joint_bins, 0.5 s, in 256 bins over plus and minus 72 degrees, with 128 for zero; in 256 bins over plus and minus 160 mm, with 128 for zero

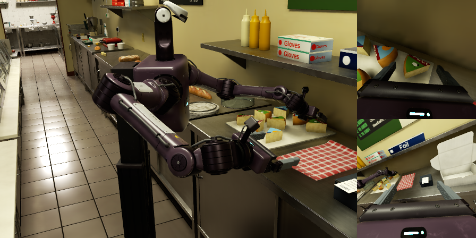R joints 44 117 -77 88 46 63 -50, 424 -534 303, 72 67 -18, 62 -74 -27, 110. L joints 56 33 -57 75 -27 -84 -70, 714 315 96, 56 63 -54, 75 -66 1, 110. Torso joints 757. Base. Camera 297 -1407 688, -13 94 -33, 99 13 -5

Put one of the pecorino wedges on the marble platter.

128 128 128 128 128 128 128 255 129 126 127 124 128 129 127 255 128 128 128 128
